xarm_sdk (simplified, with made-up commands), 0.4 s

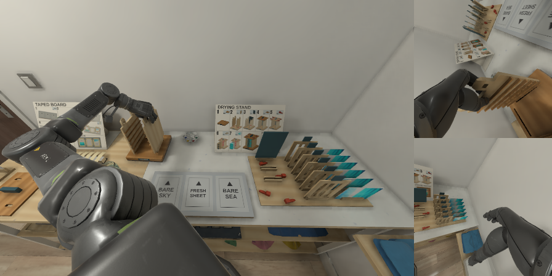R 460 -225 630, 0 0 -100, 100 0 0, 96, tips 15 -12 123, 21 106 124, 4 106 125, -13 107 122, -28 104 102. L 265 718 243, 36 32 -88, -65 76 1, 4, tips 13 -36 125, 24 -55 125, 6 -55 126, -10 -43 56, -21 -39 53. Base. Head 46 42. Camera 49 63 669, 52 53 -67, 72 -70 0
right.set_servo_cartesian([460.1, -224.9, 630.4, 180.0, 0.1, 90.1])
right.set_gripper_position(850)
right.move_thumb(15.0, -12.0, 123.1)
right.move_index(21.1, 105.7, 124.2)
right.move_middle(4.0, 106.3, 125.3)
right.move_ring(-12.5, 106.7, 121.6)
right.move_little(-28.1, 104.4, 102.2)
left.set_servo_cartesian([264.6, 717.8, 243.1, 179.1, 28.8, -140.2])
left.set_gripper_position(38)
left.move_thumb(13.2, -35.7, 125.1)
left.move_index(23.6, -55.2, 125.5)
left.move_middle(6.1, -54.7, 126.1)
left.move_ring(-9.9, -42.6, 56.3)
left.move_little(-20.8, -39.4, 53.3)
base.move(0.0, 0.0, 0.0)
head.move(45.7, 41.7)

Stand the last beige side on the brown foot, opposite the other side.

right.set_servo_cartesian([460.0, -225.1, 630.4, 180.0, 0.1, 90.1])
right.move_thumb(14.9, -12.0, 123.1)
left.set_servo_cartesian([269.4, 723.6, 247.0, 179.3, 28.0, -139.4])
left.set_gripper_position(0)
left.move_thumb(13.3, -50.7, 120.2)
left.move_index(22.6, -49.9, 123.6)
left.move_middle(5.5, -45.9, 121.8)
left.move_ring(-10.0, -42.8, 55.9)
left.move_little(-20.2, -39.5, 53.5)
base.move(0.0, 0.1, 0.0)
head.move(45.6, 41.7)
